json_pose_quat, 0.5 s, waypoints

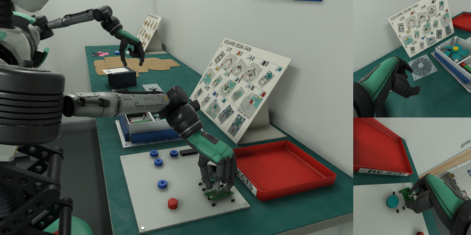R 545 -398 25, -1 -21 -98, 74 -66 14, 14, tips 15 26 124, 15 67 125, 6 44 74, -10 40 66, -22 39 60. L 465 244 169, -3 -29 -96, -99 10 0, 29, tips 15 -16 125, 15 -77 125, 6 -44 74, -10 -40 66, -21 -39 60. Base. Camera 288 -856 433, 29 86 -42, 95 -31 2
{"right": {"position": [0.545, -0.398, 0.025], "rotation": [0.095, 0.910, 0.401, -0.048], "gripper": 0.014, "thumb": [0.015, 0.026, 0.124], "index": [0.015, 0.067, 0.125], "middle": [0.006, 0.044, 0.074], "ring": [-0.010, 0.040, 0.066], "little": [-0.022, 0.039, 0.060]}, "left": {"position": [0.465, 0.244, 0.169], "rotation": [0.111, 0.663, -0.734, 0.098], "gripper": 0.029, "thumb": [0.015, -0.016, 0.125], "index": [0.015, -0.077, 0.125], "middle": [0.006, -0.044, 0.074], "ring": [-0.010, -0.040, 0.066], "little": [-0.021, -0.039, 0.060]}, "base": [0.000, 0.000, 0.000]}

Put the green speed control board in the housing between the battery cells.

{"right": {"position": [0.545, -0.398, 0.022], "rotation": [0.095, 0.910, 0.401, -0.047], "gripper": 0.013, "thumb": [0.015, 0.028, 0.124], "index": [0.015, 0.066, 0.125], "middle": [0.006, 0.043, 0.074], "little": [-0.021, 0.039, 0.060]}, "left": {"gripper": 0.030, "index": [0.015, -0.076, 0.125]}}
